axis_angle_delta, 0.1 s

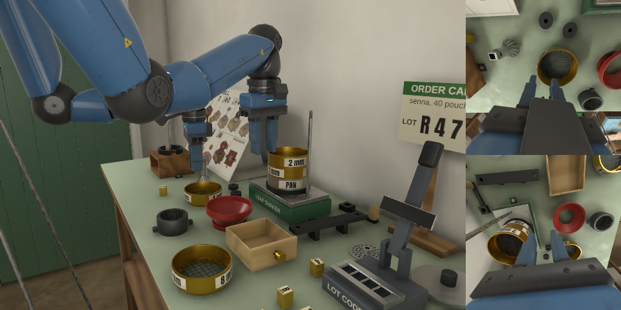R 544 -29 176, 1 0 -100, -100 0 -1, 30. L 460 180 94, 0 1 -100, -22 -97 -1, 30. Base. Camera 147 -641 361, 45 85 -27, 88 -47 -2

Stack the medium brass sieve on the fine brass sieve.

right position: -4.5 -1.9 -1.7; rotation: 0.01 0.04 -1.00 14.3
left position: 0.3 -4.4 -1.2; rotation: -0.03 0.00 1.00 7.5
base: 0.0 0.0 0.0
